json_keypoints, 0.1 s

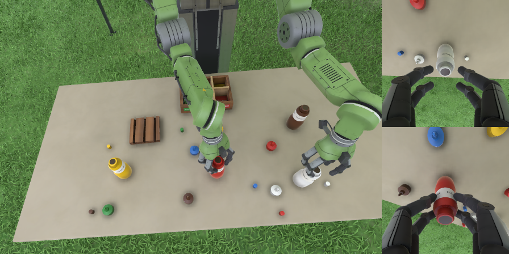R 616 -31 879, 20 12 -97, -52 86 0, 30, tips 18 -23 146, 18 23 146, -18 22 146, -18 -23 146. L 673 287 916, 24 0 -97, -1 100 0, 46, tips 19 31 146, 18 -31 147, -18 -31 146, -18 31 147. Base. Camera 852 -100 1595, -47 -2 -88, 6 100 -5
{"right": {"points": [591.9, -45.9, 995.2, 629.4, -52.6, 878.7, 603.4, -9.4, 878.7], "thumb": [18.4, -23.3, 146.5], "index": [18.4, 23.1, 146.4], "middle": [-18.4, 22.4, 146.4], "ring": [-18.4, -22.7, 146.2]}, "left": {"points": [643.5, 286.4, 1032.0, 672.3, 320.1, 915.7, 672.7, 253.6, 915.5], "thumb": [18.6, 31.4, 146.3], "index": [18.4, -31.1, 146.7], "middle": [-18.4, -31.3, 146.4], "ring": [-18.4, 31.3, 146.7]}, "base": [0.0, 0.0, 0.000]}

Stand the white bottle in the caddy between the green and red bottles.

{"right": {"points": [556.8, -40.5, 1017.4, 590.3, -38.4, 900.8, 570.1, -9.5, 900.8], "thumb": [18.4, -10.3, 141.5], "index": [18.4, 4.1, 139.4], "middle": [-18.4, 4.4, 139.4], "ring": [-18.4, -4.7, 139.2]}, "left": {"points": [642.6, 286.4, 1032.6, 671.5, 320.1, 916.3, 671.9, 253.6, 916.2], "thumb": [18.6, 31.1, 146.3], "index": [18.4, -31.1, 146.6], "middle": [-18.4, -31.9, 146.4], "ring": [-18.4, 31.1, 146.6]}, "base": [0.0, 0.1, 0.000]}
